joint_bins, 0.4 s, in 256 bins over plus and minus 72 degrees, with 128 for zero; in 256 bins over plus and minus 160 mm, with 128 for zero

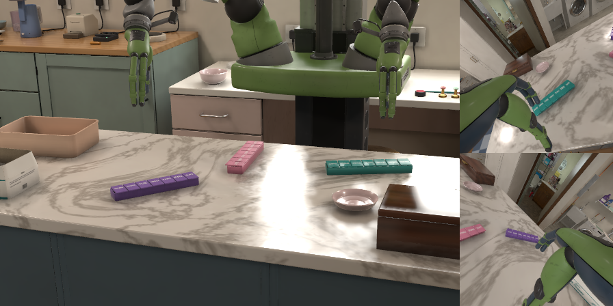R joints -1 34 -7 94 1 13 -31, 742 -256 159, 6 -2 -100, 94 34 5, 118, tips 15 -28 141, 23 110 144, 6 110 144. L joints 6 21 3 124 -106 22 100, 594 290 123, 0 0 -100, -98 -19 0, 72, tips 15 4 146, 23 -82 144, 6 -85 144. Torso joints 519. Camera 2174 508 540, -89 -34 -31, -35 94 -3

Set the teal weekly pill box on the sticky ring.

149 141 148 105 135 145 92 255 128 128 128 128 128 128 128 128 128 125 146 128 112 132 137 135 155 128 134 126 128 121 129 128 126 128 128
